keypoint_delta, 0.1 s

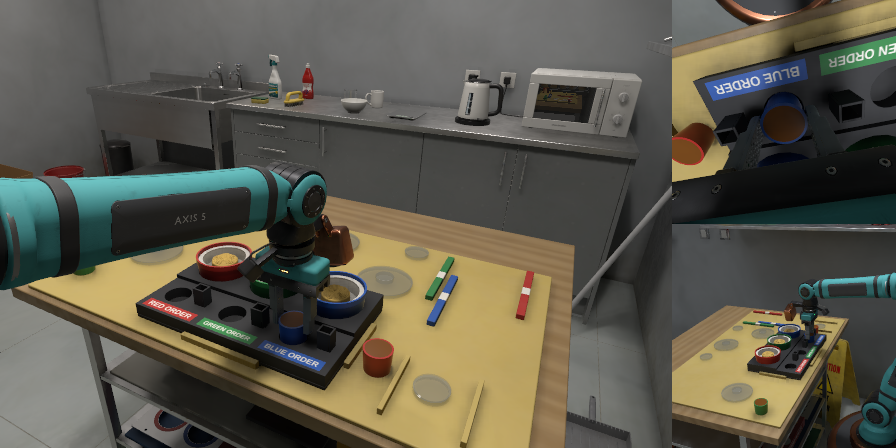R -61 455 620, 0 100 0, -89 0 45, 48. Camera 527, 1 41 91, 100 -2 0

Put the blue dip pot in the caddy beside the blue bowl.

R500514500496500502504500498
